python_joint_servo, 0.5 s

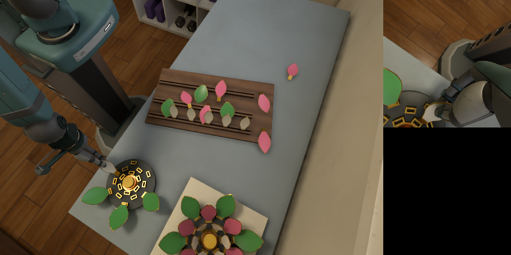R joints 46 34 125 21 142, 354 -295 99, 60 -9 -80, -79 12 -60, 0, tips 16 40 124, 21 54 125, 5 54 124. Torso joints 686. Base. Camera 701 -266 710, -21 32 -92, 89 46 -4
arm.servo_j([0.808, 0.587, 2.189, 0.366, 2.482])
arm.gripper.move(0.000)
arm.move_thumb(0.016, 0.040, 0.124)
arm.move_index(0.021, 0.054, 0.125)
arm.move_middle(0.005, 0.054, 0.124)
torso.move(0.686)
base.move(0.000, 0.000, 0.000)

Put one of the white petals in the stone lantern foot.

arm.servo_j([0.807, 0.597, 2.180, 0.364, 2.475])
arm.move_thumb(0.016, 0.045, 0.122)
arm.move_index(0.021, 0.050, 0.124)
arm.move_middle(0.005, 0.052, 0.123)
